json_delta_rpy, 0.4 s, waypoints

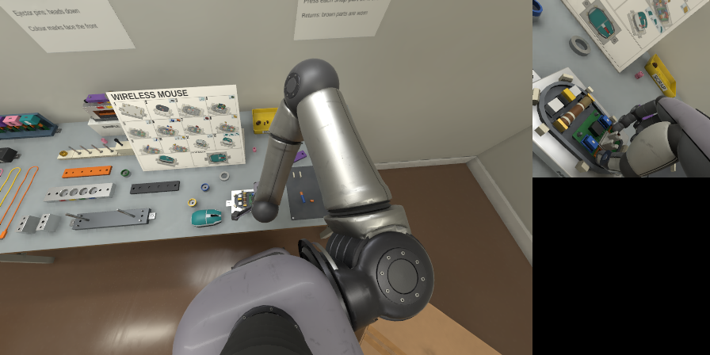R 346 -82 38, 1 0 -100, 97 -26 1, 16, tips 14 20 105, 16 59 105, 5 37 57, -8 35 51. Base. Head -20 64. Camera 109 -24 685, 42 -15 -90, -34 -94 0

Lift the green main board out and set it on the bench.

{"arm": {"position": {"x": 0.9, "y": 2.7, "z": 3.3}, "rotation": {"roll": 0.1, "pitch": 0.1, "yaw": 0.3}, "grip": 0.02, "thumb": {"thumb_x": 1.9, "thumb_y": 32.9, "thumb_z": -13.5}, "index": {"index_x": 1.6, "index_y": -29.6, "index_z": -12.6}, "middle": {"middle_x": 0.0, "middle_y": 0.5, "middle_z": -1.0}, "ring": {"ring_x": 0.0, "ring_y": 0.0, "ring_z": -0.5}}, "base": {"forward": 0.1, "left": 0.1, "turn_left": 0.0}}
